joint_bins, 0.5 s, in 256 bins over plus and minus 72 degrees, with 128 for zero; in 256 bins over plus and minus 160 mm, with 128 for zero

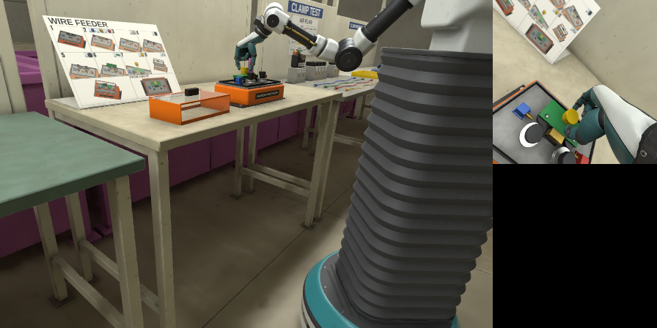R joints 26 25 90 7 -83 26, 542 -438 978, -1 -1 -100, 87 -49 -1, 21, tips 16 21 125, 15 72 126, 7 43 70, -10 41 61, -21 39 55. Torso joints 417. Base. Camera 588 855 1089, -5 -92 -38, -100 4 6

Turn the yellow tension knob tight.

140 147 107 206 126 27 56 128 128 128 128 128 128 127 128 129 128 128 129 128 128 130 128 128 128 128
